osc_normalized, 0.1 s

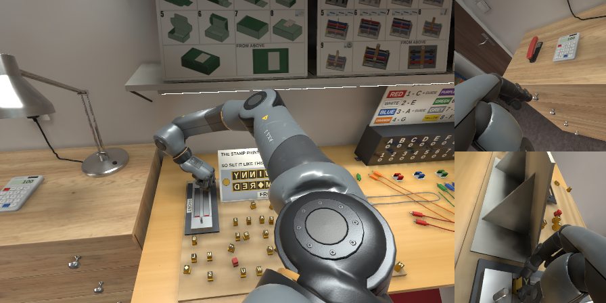R 499 -422 934, 0 0 -100, -94 -33 0, 0, tips 16 36 123, 25 59 124, 6 45 64, -14 43 57. L 569 208 1183, 0 0 -100, -100 0 0, 96, tips 17 13 122, 29 -106 123, 6 -107 125, -18 -107 121. Base. Head -51 38. Camera 105 -67 1494, 50 -61 -61, -78 -63 0

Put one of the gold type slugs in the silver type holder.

[0.002, -0.003, -0.010, 0.000, 0.000, 0.000, 0.99, 0.000, 0.000, 0.000, 0.000, 0.000, 0.000, 0.000, 0.000, 0.000, 0.000, 0.000, 0.000, 0.000, 0.000, 0.000, 0.000, 0.000, 0.000, -1.00, 0.000, 0.000, 0.000, 0.000, 0.000, 0.000, 0.000, 0.000, 0.000, 0.000, 0.000, 0.000, 0.000, 0.000, 0.000, 0.000, 0.000]
